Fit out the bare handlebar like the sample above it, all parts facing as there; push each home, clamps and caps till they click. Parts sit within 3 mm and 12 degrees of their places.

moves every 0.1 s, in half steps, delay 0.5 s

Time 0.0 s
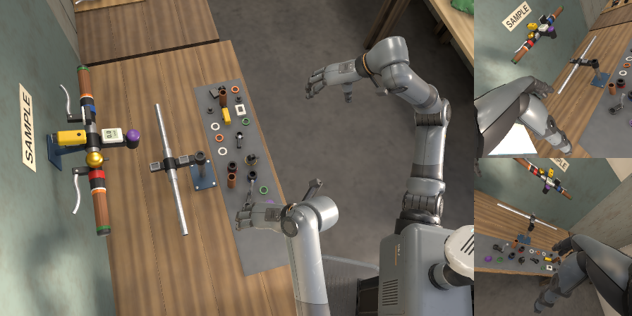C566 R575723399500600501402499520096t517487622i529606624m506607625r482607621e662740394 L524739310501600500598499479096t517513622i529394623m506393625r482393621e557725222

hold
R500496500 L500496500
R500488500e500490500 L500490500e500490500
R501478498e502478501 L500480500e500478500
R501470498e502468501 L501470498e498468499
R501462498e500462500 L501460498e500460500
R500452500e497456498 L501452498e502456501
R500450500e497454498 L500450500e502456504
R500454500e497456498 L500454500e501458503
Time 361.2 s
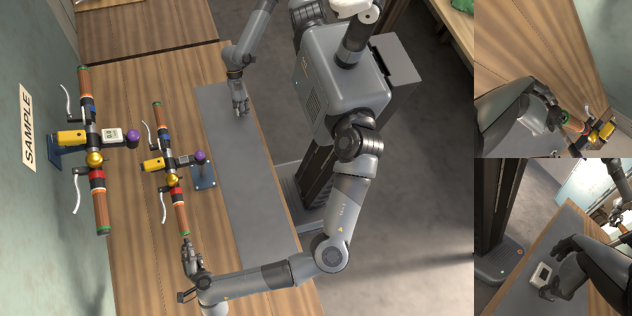C566 R515824457498600500523500403066t517506623i527588625m506588625r487540566e554723532 L468797303476499597525403506026t516475623i525432624m506433625r486457557e567741288

L500500509
L499500506e497494498
L498498503
L497496501
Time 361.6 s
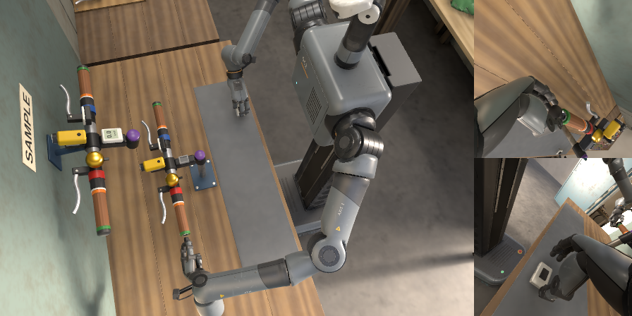C566 R515824456498600500523500403066t517506623i527588625m506588625r487540566e554723532 L468797304482505598524403509026t517475623i525432624m506433625r486457557e564740288

L497496501
L497494501
L498494499
L497496501503498502500
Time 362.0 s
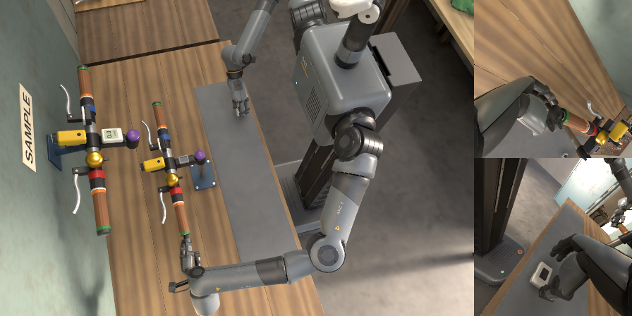C566 R515824457498600500523500403066t517506623i527588625m506588625r487540566e554723532 L467796306485510598523404514026t517475623i525432624m506433625r486457557e563738288

L499500502510496503500
L502502505513494505500
L503504506514492503500
L503506511514490503500
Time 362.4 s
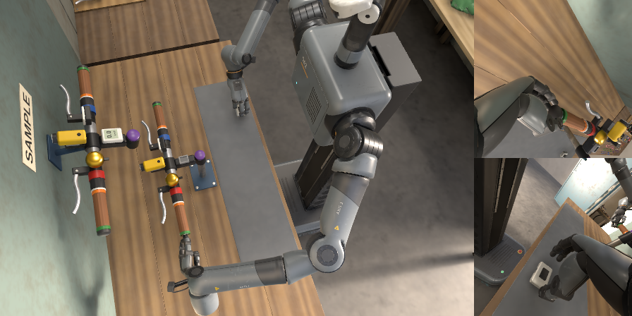C566 R515824457498600500523500403066t517506623i527588625m506588625r487540566e554723532 L466796306485510598523404514026t517475623i525432624m506433625r486457557e563738288

L502506513514492503500
L501504510510496503500
hold
hold
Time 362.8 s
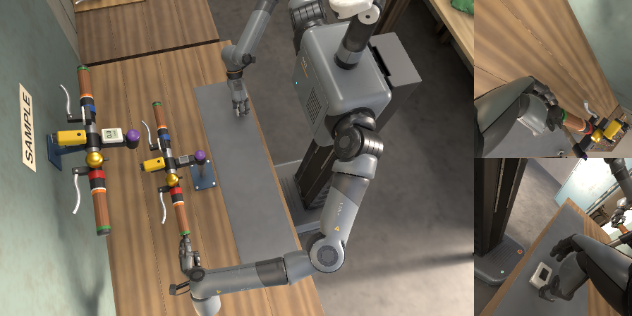C566 R515824456498600500523500403066t517506623i527588625m506588625r487540566e554723532 L466796306482505598524403509026t517474623i525432624m506432625r486457557e564739288

hold
hold
hold
L501500503
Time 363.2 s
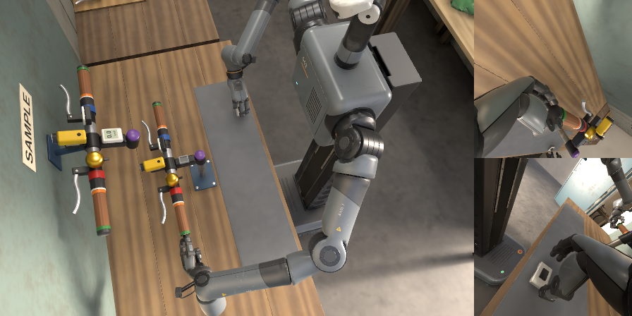C566 R515824456498600500523500403066t517506623i527588625m506588625r487540566e554723532 L467797308477495597526404501026t517475623i525432624m506432625r486457557e566742289

L502502505
L501502507499498497500
L501502507t501492498i500505499m500504499
L500500504500500500500t500497500i500502500m500501500
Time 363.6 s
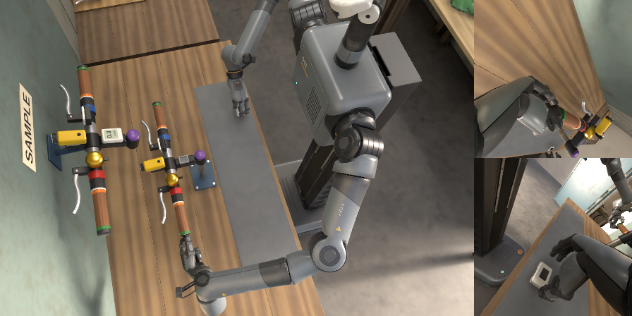C566 R515824457498600500523500403066t517506623i527588625m506588625r487540566e554723532 L467797308477495597527404501026t517475623i525432624m506432625r486457557e566742289

Lt500501500i500499500m500499500
L499500502t500501500i500498500m500498500
Lt500501500i500498500m500498500
Lt500502500i500497500m500497500
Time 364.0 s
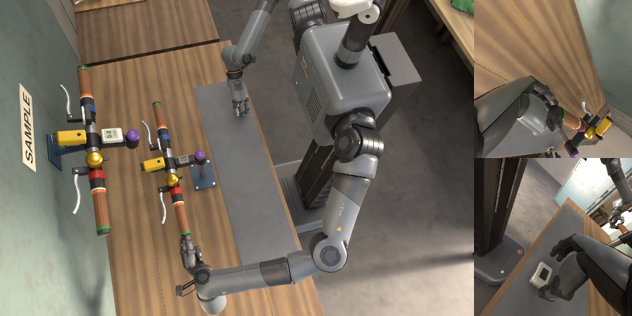C566 R515824457498600500523500403066t517506623i527588625m506588625r487540566e554723532 L467797309476495597525403502026t517475623i525432624m506433625r486457557e566742289

Lt500503500i500497500m500496500
Lt500503500
Li500498500m500497500r500502504
Lr500503506
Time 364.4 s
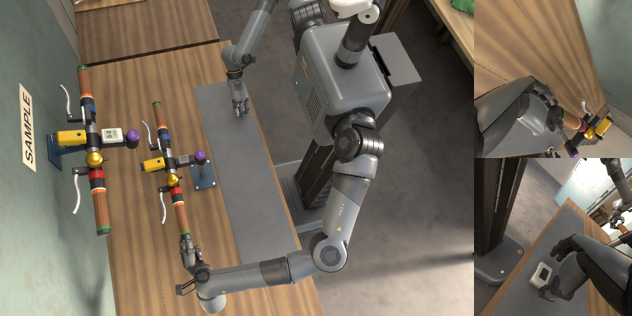C566 R515824457498600500523500403066t517506623i527588625m506588625r487540566e554723532 L467797309476495597526403501030t517477623i526431625m506431625r486457557e566742289

L501500498r500502507
L502500492r500501506
L505500487t500497500i500503500m500504499r500500505
L504498484497500501500t500491500i499508500m500510499
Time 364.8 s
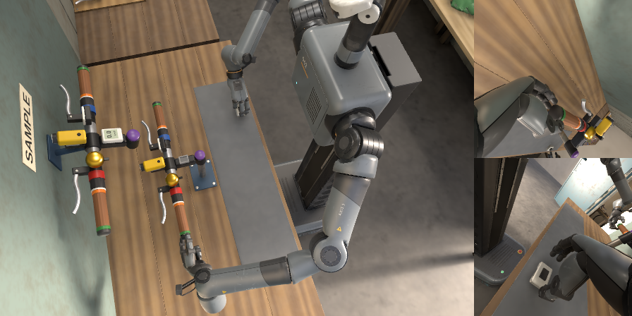C566 R515824456498600500523500403066t517506623i527588625m506588625r487540566e554723532 L467797309476495597526403501036t517480623i526427625m506427625r486457557e566742289

L505498487494498499500t500488500i499512500m500513500
L502498492494498499500t500489500i499512500m500512500
L502500497497498498500t500500499i500501500m500500499
Lt500495499i500503499m500502499r500500499
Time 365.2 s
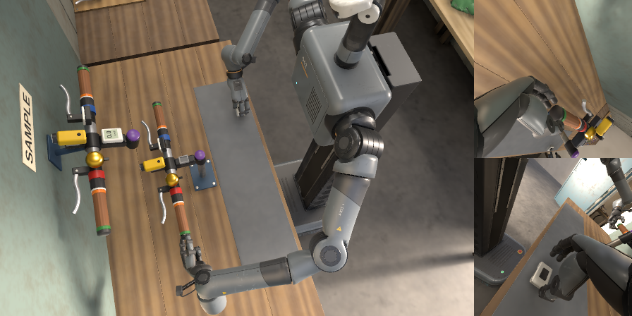C566 R515824457498600500523500403066t517506623i527588625m506588625r487540566e554723532 L467797308476495597526403501037t517480624i526427625m506426625r487460565e566742289

L501500503498500499500t500497500i500503500m500503500r500501500
L499500506t500498501m500504501
L497500510t500498500
L496500516t500497499i500502499m500502499
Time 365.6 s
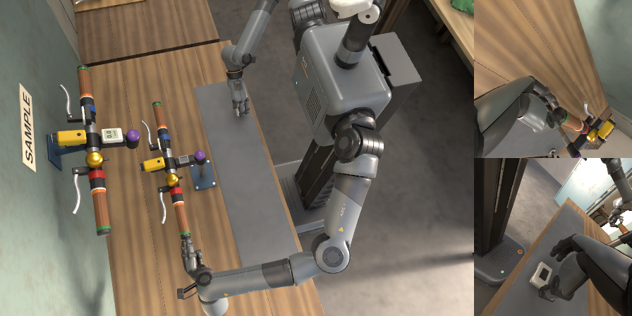C566 R515824456498600500523500403066t517506623i527588625m506588625r487540566e554723532 L468797306475499597525403505013t517469624i525439625m506439625r487459567e567741288

L495500525t501491497i500504498m500504498r500500498
L492498535r500500497
L492498542t500493499i500502500m500501500
L490498545r500500497
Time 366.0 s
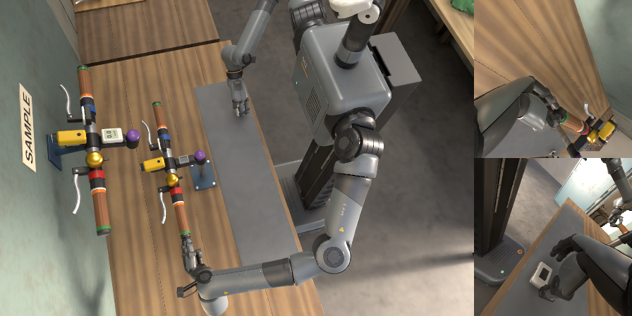C566 R515824456498600500523500403066t517506623i527588625m506588625r487540566e554723532 L468797307475500597524403506009t517467624i525441625m506441625r487460567e568741288

L489498547
R499502511 Lt501493498r500499498
L491498541
L494496527t501498499i500497500m500496500r500499500
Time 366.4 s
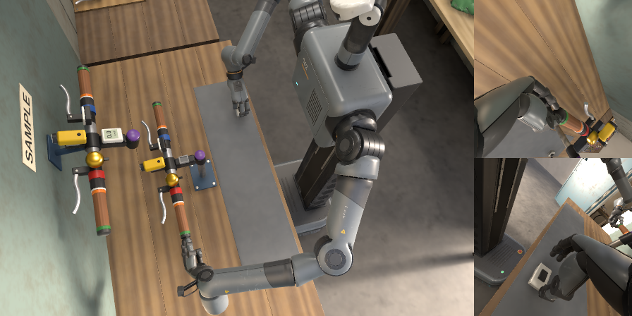C566 R515824455498600500523501403066t517506623i527588625m506588625r487540566e554723532 L467797307473500596524403507006t517466623i524442624m506445623r487460565e569741288

L498496512t500506500i501489501m500488501r500500503
L501496503t500512500i501485501m500484501r500500505
L504498493t500513500i502484501m500485501
R498500499 L503500490t500510500i502483501
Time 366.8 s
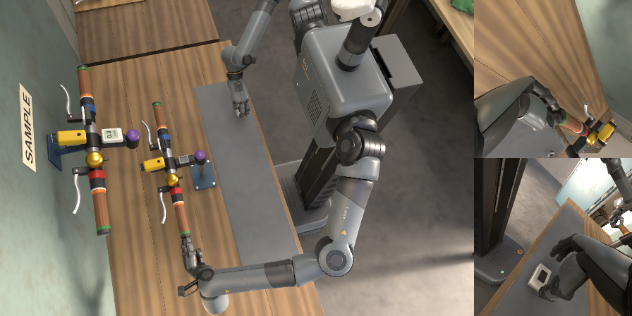C566 R515824455498600500524501403066t517506623i527588625m506588625r487540566e554723532 L467798307473500596524403507007t517467624i524443624m506444624r487460562e569741288

R498500496 L503500490t500504500i501495500m500497500
R498500495 L504500493t500501500
L505500496i500502500
hold
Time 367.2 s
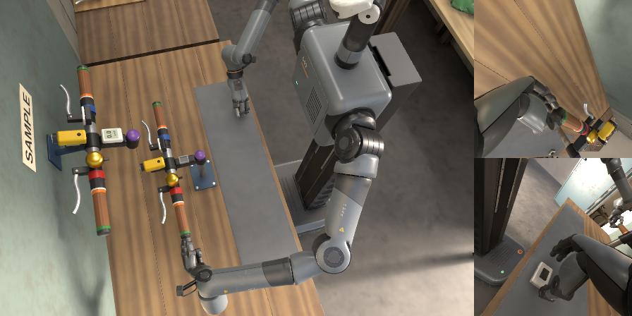C566 R515824457498600500523500403066t517506623i527588625m506588625r487540566e555722532 L467797308475500597524403506024t517474624i525435624m506432624r487460566e568741288

Li500501500
R500506500
R501516498501500498500 L497500501
R501526498501502498500
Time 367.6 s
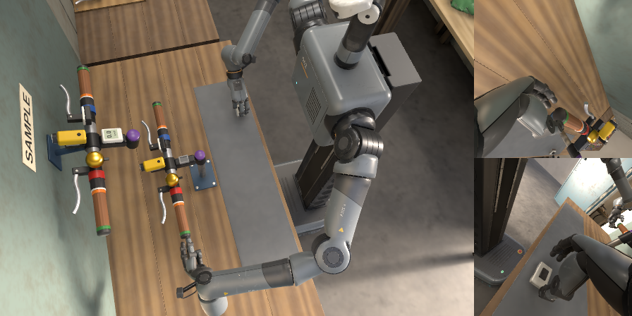C566 R515824456498600500523500403066t517506623i527588625m506588625r487540566e555723532 L468797306475500597524403506038t517480623i526426624m506426624r487459567e568741288

R500532500 L499500502
R502532501500504500500 L498500503
R501528503
R500520500 L500500500
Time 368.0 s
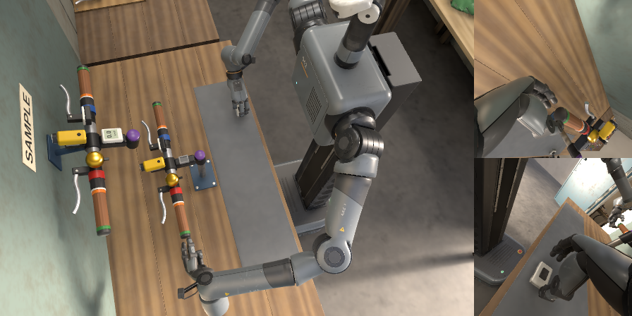C566 R515825456499600500523500403066t517506623i527588625m506588625r487540566e554724532 L468797306475500597524403506037t517480623i526427624m506426624r487459567e568741288

R500510500t500504500i500497500m500497500
R500504500t500507500i500495500m500495500
Rm500495500
R500500500t500505500i500495500m500495500
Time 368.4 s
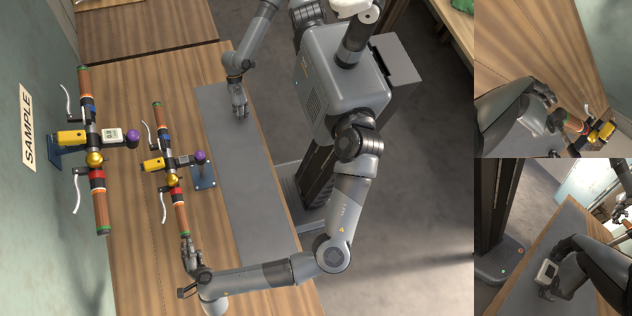C566 R515832456500600500521501402066t517506623i527588625m506588625r487540566e555730530 L468797306475500597524403506037t517480623i526427624m506426624r487459567e568741288

Rt500504500i500495500m500495500
Rt500504500i500495500m500495500
Rt500499500i500500499m500495500
Rt501500500i500499500m500499500
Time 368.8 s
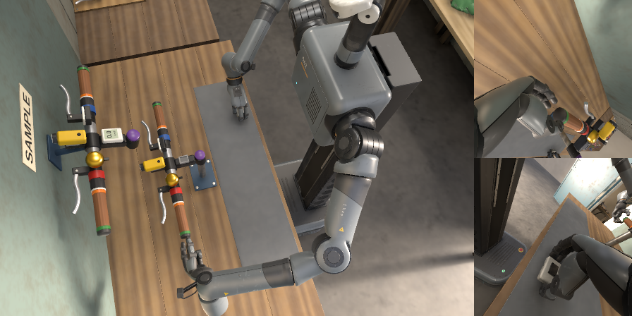C566 R515834456499600500521500402059t517510623i527585625m506586625r487540566e556732530 L468797306475500597524403506037t517480623i526427624m506426624r487459567e568741288

Rt501510499i500495500m500496499r500500499
Rt501522497i499490499m500492498r500500497
Rt501528495i499487498m500488497
R500496500r500500497 L503500495
R500490500t503527495i499486498m500486497r500500497 L506500490
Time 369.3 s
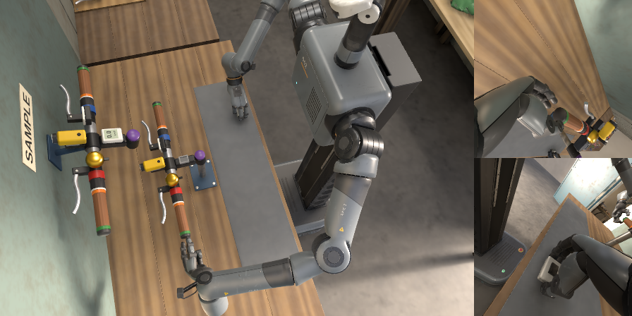C566 R515834456499600500521500402052t517512623i527581625m506581625r487540566e556732530 L468797306475500597524403506037t517480623i526427624m506426624r487459567e568741288

R496478502500502500500r500500497 L510492483498502503500
R490466506497504501500r500500497 L514478483497504510500t500503500i500496500m500497500e516482488
R479454509495510502500t503527494r500500497 L523456492495508520500t500508500i501492500m500493500
R472442509489514503500 L531440506492510530500t500507500m500493500
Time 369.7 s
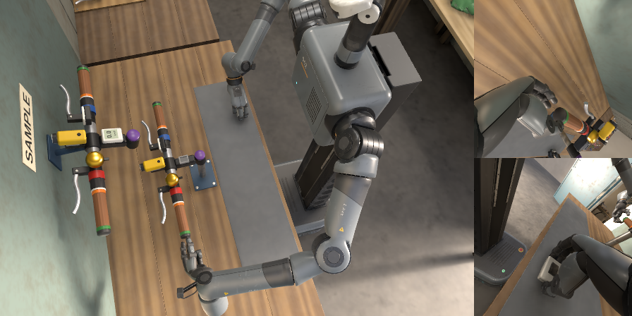C566 R515834456499600500521501402049t516515623i527580624m506580624r487540564e556732530 L468797306475500597524403506037t517480623i526427624m506426624r487459567e568741288

R468434507480518507500 L536430525491514536500
R469430498471518511500i499486498r500501498 L542424544492518542500
R474426485464516511500 L542426563496518544500
R483422474458514513500 L539436577499518543500
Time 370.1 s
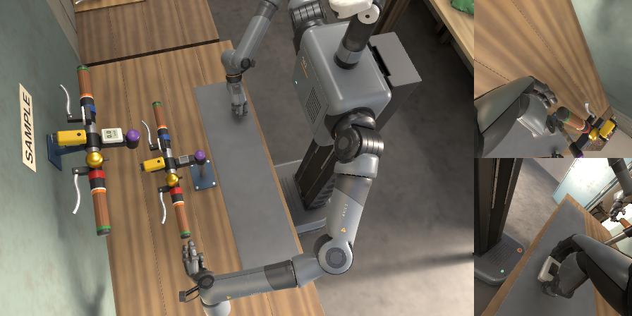C566 R514830457499600500519500402048t516515624i527579624m506579624r487540561e555728531 L470795303476500597528404507038t517480623i526426624m506426624r487459567e570739287

R488418465454510513500r500502499 L534446586500520541500
R490418457448506510500 L528452592500520541500e529502502
R491422451445506508500 L523460598500520541500
R489428446447504504500e543578469 L515468603501520539500
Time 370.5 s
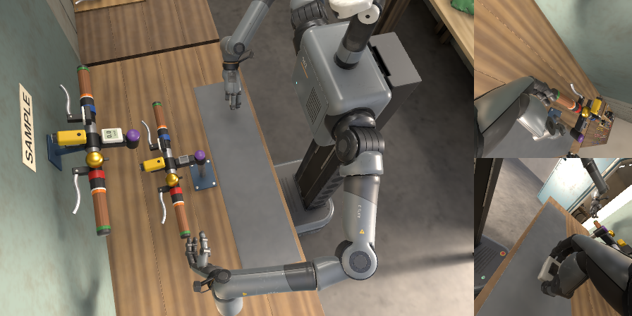C566 R507815457493599486507486401048t516515623i527579624m506580625r487540558e558716533 L478780308486502599553416509051t517487623i527419624m506419625r487459567e583733282

R487434442449502501500e519576467 L510472604502520538500
R484440438448502498500e516588456 L507478605501518535500
R482444430449504496500e515600442 L503484608501516535500
R480448422452506496500e512606426 L501490607500516532500
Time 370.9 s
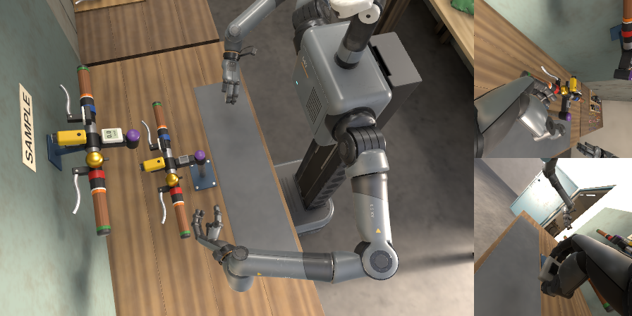C566 R504797448483587454502454411048t516515623i527579624m506580625r486542557e576726531 L486767327500501600578437501051t516487623i527419624m506419625r487459567e593731282

R478450414455506498500e498596423 L499494607501514531500
R475452410457506499500 L495498605501512531500
R476458413461508501500e490576412 L493502597500510528500
R477466423468508500500e494564414 L494506584502506522500
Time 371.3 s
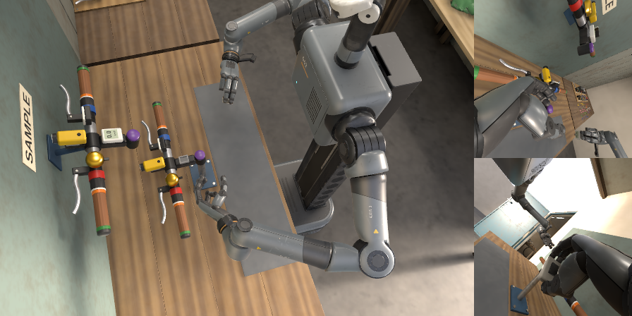C566 R501781435481563425501423436048t516515623i527579624m506580625r486543556e582743523 L489761350514504599592463488051t517487623i527419624m506419625r487459567e593738284

R484474443479506500500 L497504558501504514500
R492484466488504500500 L499502534500502509500
R496492486495502502500 L500502516
R499498497497500501500
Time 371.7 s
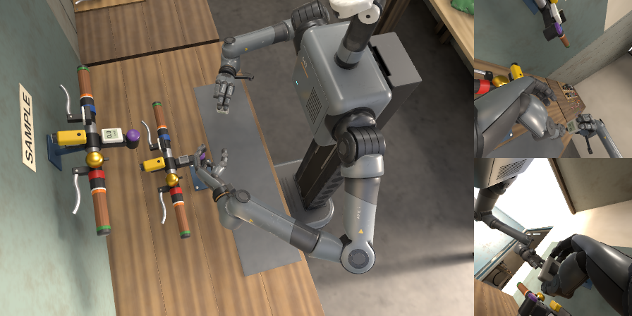C566 R496769415478534408496406466048t516515623i527579624m506580625r486543556e582764507 L489759374524508597596487477051t517487623i527419624m506419625r487459567e585749290

hold
L500500500
hold
hold
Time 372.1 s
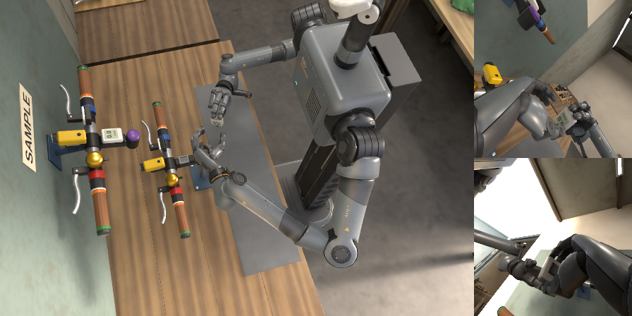C566 R492763402474517405495401484048t516515623i527579624m506580625r486543556e580774493 L488760388527511596596499473051t517487623i527419624m506419625r487459567e579755294

hold
L500500504500502500500
L501502510501504498500
L505502516499506497500
L506502522499506497500
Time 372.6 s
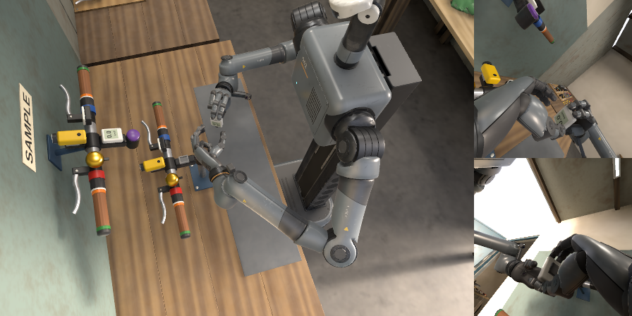C566 R492762402474516405496401485048t516515623i527579624m506580625r486543556e580775493 L488761389526511596596499474051t517487623i527419624m506419625r487459567e579755294

Rt504527494 L508502527499504497500
L508504530499504497500
L508502527
L507502520
L505502512
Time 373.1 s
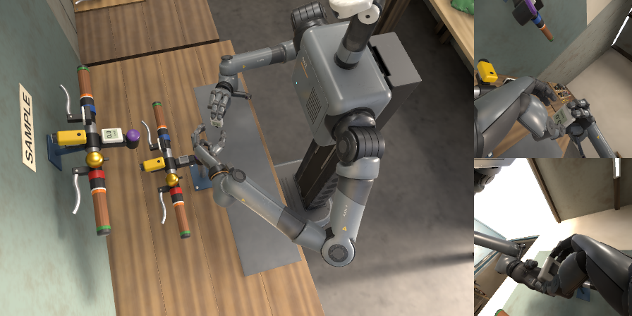C566 R492762402474516405496401485048t516515623i527579624m506580625r486543556e580775493 L489761391529511595596498471051t517487623i527419624m506419625r487459567e577756295

R501500498 L503502506
L501500503
hold
hold
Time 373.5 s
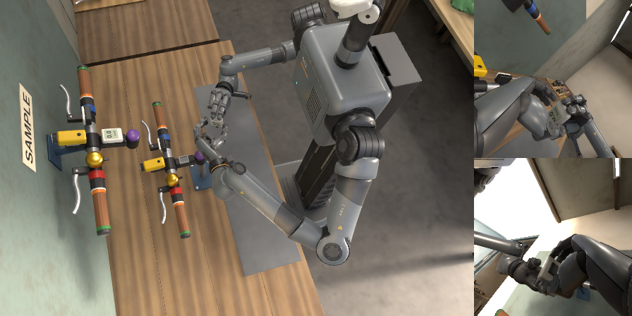C566 R492762402474516405496401485048t517515624i527579624m506579625r486543556e580775493 L490761397532510594595496468051t517487623i527419624m506419625r487459567e574756296

Lt500496500i500503500m500503500
Lt500494500i500505500m500505500
Lt500494500m500505500
Lt500496500i500505500m500505500
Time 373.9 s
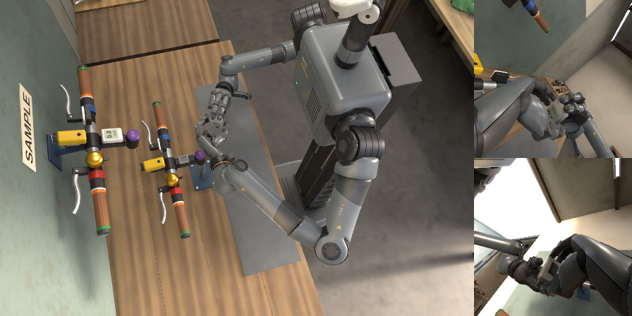C566 R492762402474516405496401485048t517515624i527579624m506579625r486543556e580775493 L491762399532510594595496468051t517487623i527419624m506419625r487459567e574756296

Lt500501500i500505500m500505500
Lm500505500
Li500504500m500505500
Li500504500m500505500
Li500504500m500499500
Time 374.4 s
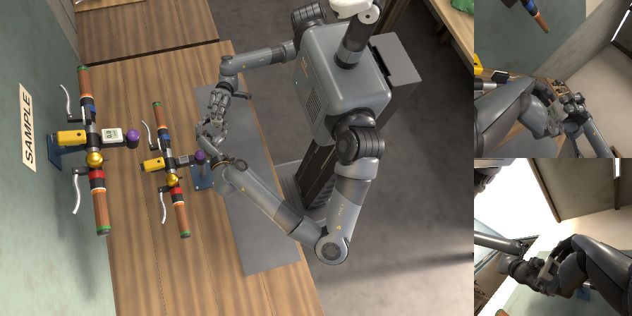C566 R492762402474516405496401485048t517515624i527579624m506579625r486543556e580775493 L491762399532510594595496468042t517483623i526424624m506424625r487459567e574756296

Rt501527494m500487497 Lt500498500i500499500m500501500
Lt501488498i500503499m500505498r500500498
Lt502478496i499508498m500511497r500500497
Lt502473494i499513497m500513495
Lt502475494m500513495r500500497
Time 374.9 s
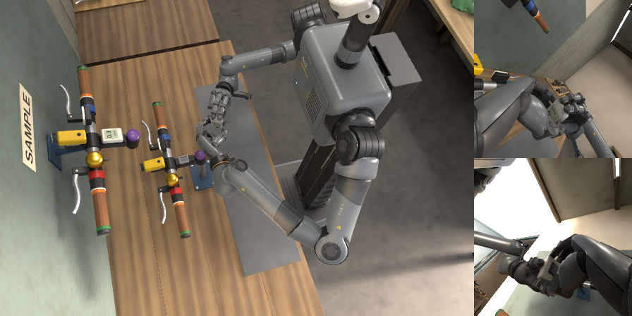C566 R492762402474516405496401485048t518515624i527579624m506579625r486543556e580775493 L491762399532510594595496468038t516484623i526429625m506429625r487459567e574756296

Lt503474494i499514497m500515495r500500497
hold
Li499513497r500500497
Rt501521497i499489499m500490498
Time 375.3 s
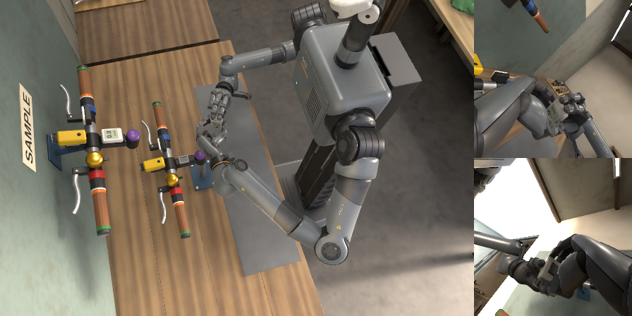C566 R492762402474516405495401485048t517515624i527579624m506579625r486543556e580775493 L491762399532510594595496468035t517481623i526430624m506429625r487459565e574756296

Rt500507500i500496500m500497500
Rt500499500i500501500m500501500 Lr500499497
Rt500499500
Rt500499500i500502500m500502500
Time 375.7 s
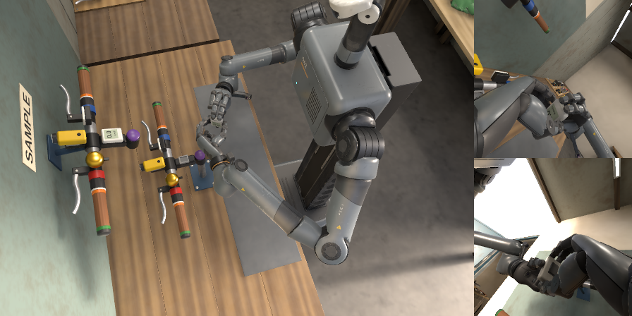C566 R492762402474516405495401485048t517515624i527579624m506579625r486543556e580775493 L491762399532510594595496468034t516481623i526430625m506430625r487459562e574756296

Rt500499500i500502500m500502500
Rt500494500i501506500m500506500r500499502 Lm500514495r500499499
Rt500490500i501510500m500509500r500499505
Rt500492500i501507500m500507500r500497506
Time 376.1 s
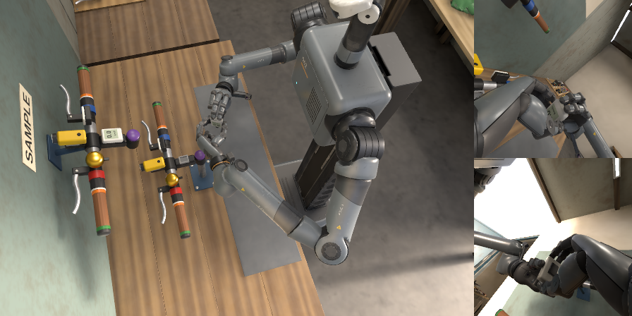C566 R492762402474516405495401485051t517513624i527580625m506580625r486543556e580775493 L491762399532510594595496468034t516481623i526430625m506430625r487459558e574756296

Rr500498506
Rr500499505
Rr500500504
hold
R501498503t500501500
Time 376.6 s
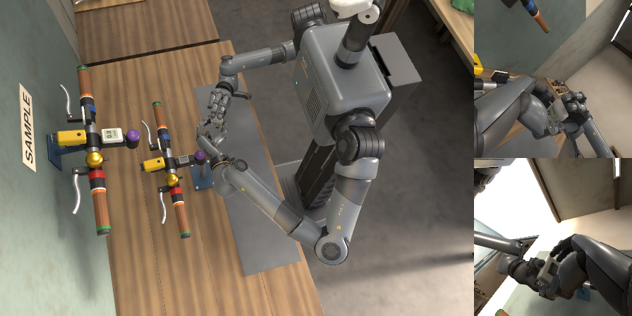C566 R492762402474516405495401485067t517505624i527589625m506588625r487542560e580775493 L491762399532510594595496468034t516481623i526430625m506430625r486457557e574756296

R502498508
R505498516
R507496520 L501498498
R508496523 L500494488497502505500e497490494
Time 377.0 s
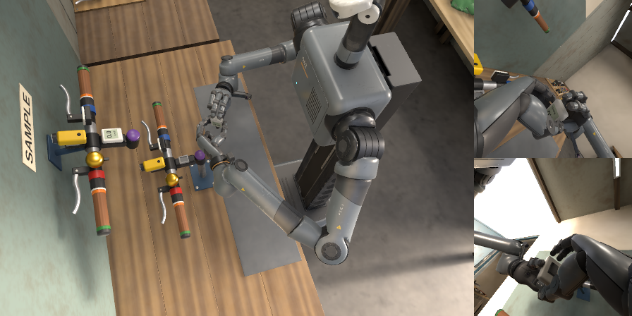C566 R492762402474516405496401485071t517503624i528590625m506590625r487540566e580775493 L491762399532510594595496468034t516481623i526430625m506430625r486457556e574756296

R506496522 L498490476491506511500
R505498516 L494484458483512518500
R503498511 L491480439476516526500
L486480435472518533500
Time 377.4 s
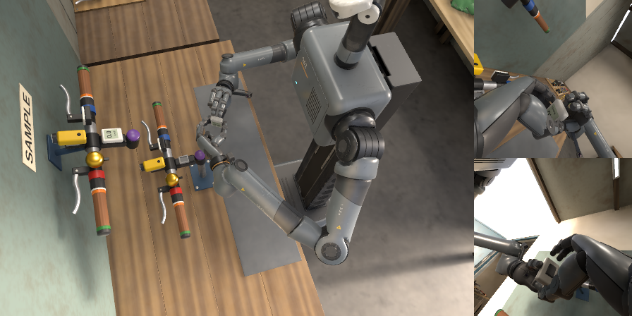C566 R493762404474516405495401485070t517503624i528590625m506590625r487540566e581774493 L491762399532510594595496468034t516481623i526430625m506430625r486457556e574756296

L484484436468520537500
L481488445468522537500
L479494456467522539500
R499500502 L479502465465522538500
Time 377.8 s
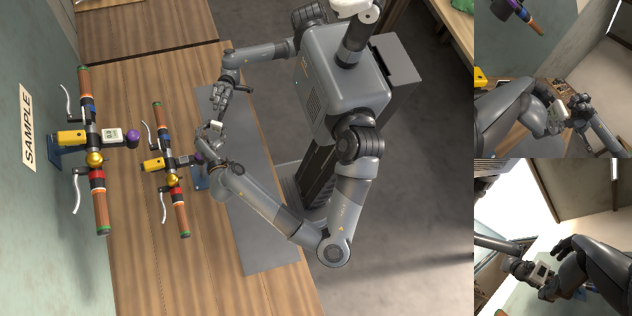C566 R494761408474516405495401485070t517503624i528590625m506590625r487540566e584773495 L490759391536523590593503462034t516481623i526430625m506430625r486457556e573753294

L477506471465522538500
L476510477465522538500
L475516483468522537500
L474520492467522539500e471480502
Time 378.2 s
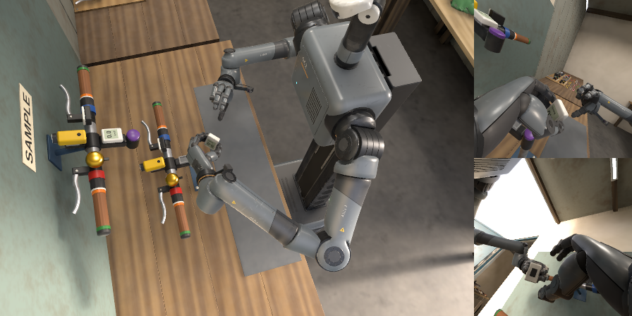C566 R494761409474516405496401485070t517503624i528590625m506590625r487540566e584772495 L487758377538554575583517446034t516481623i526430625m506430625r486457556e569747290

L473524499467522539500
L473528503467522539500
L471534511465520538500
L468540521465520538500
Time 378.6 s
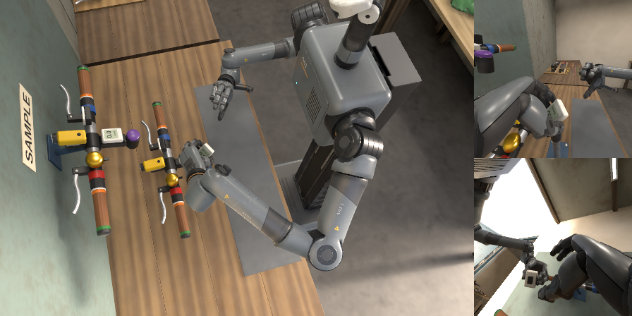C566 R494761409474516405495401485070t517503624i528590625m506590625r487540566e584772495 L481761370529581551566522428034t516481623i526430625m506430625r486457556e563742290

L467546530467520539500
L469550535470520536500
L471548539474518529500
L479536532481512521500
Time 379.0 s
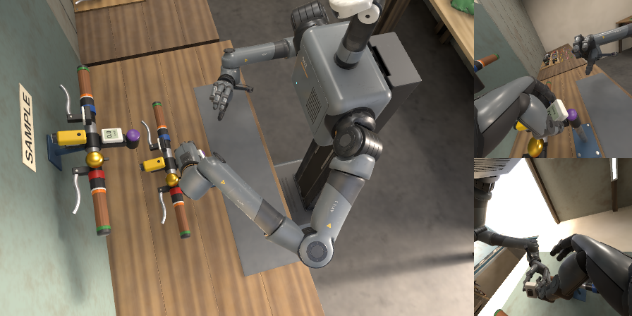C566 R494761409474516405495401485070t517503624i528590625m506590625r487540566e584772495 L474767369509597525547518413034t516481623i526430625m506430625r486457556e556739291

L488522521489506515500
L495512509496502507500
R503500499 L499504502
hold
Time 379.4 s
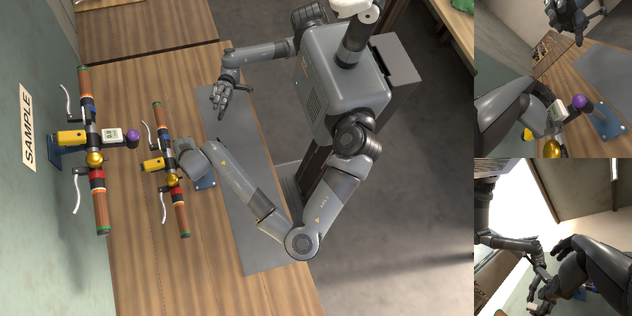C566 R494761409474516405495401485070t517503624i528590625m506590625r487540566e584772495 L466778375484599501529505404034t517481623i526430625m506430625r486457556e549740296

R500500500
hold
hold
hold
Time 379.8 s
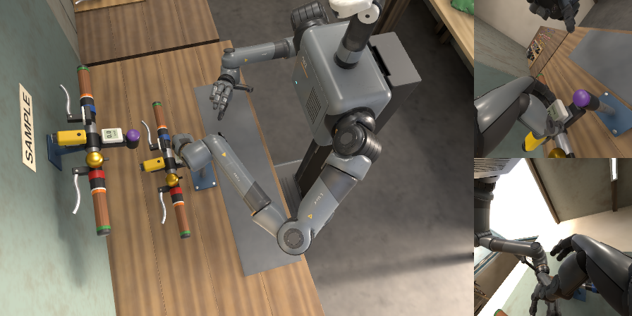C566 R494761409474516405495401485070t517503624i528590625m506590625r487540566e584772495 L463782379475597494524500403034t517481623i526430625m506430625r486457556e546742300

L501508503507494495500
L500514504514488492500
L499512502518490489500
L500508500519496490500
L501508498515500495500
L500506500
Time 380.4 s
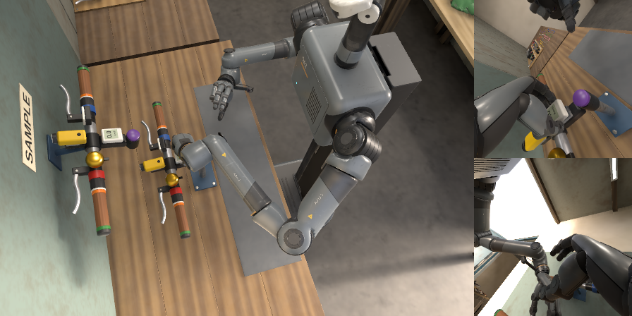C566 R494761409474516405495401485070t517503624i528590625m506590625r487540566e584772495 L463782379476597495525501403034t517481623i526430625m506430625r486457556e546742300

L498506499
hold
L498504495
L496504491
